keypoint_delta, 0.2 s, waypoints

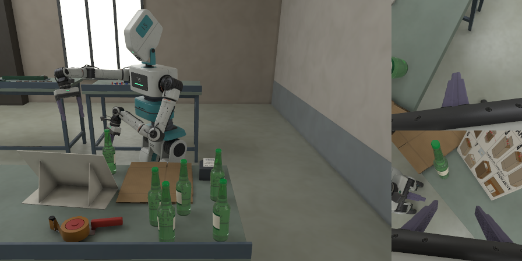R -700 535 1686, 25 93 -26, -73 0 -69, 96. L -552 788 1794, -28 94 -20, -57 0 82, 0. Base. Camera 1592, 0 34 94, 100 -1 0

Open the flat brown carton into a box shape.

R501499500500501500500501500 L501500500501500500501500500 B482499560
